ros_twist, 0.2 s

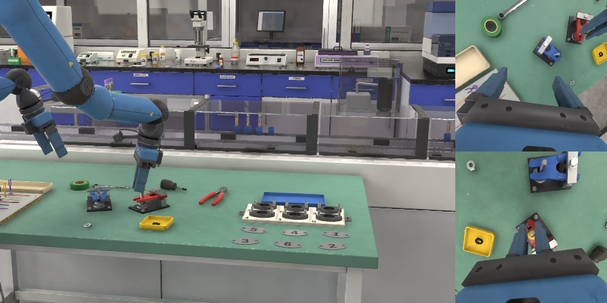R 554 -80 72, -17 16 -97, 47 88 6, 19. L 405 121 169, 37 -14 -92, -12 -99 10, 94. Camera -504 -1473 572, 70 68 -22, 70 -71 1

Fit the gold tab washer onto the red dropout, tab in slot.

right_twist: {linear: {x: -0.002, y: 0.002, z: -0.017}, angular: {x: 0.00, y: 0.00, z: 0.00}}
right_gripper: {position: 0.011}
left_twist: {linear: {x: 0.000, y: 0.000, z: 0.000}, angular: {x: 0.00, y: 0.00, z: 0.00}}
left_gripper: {position: 0.094}
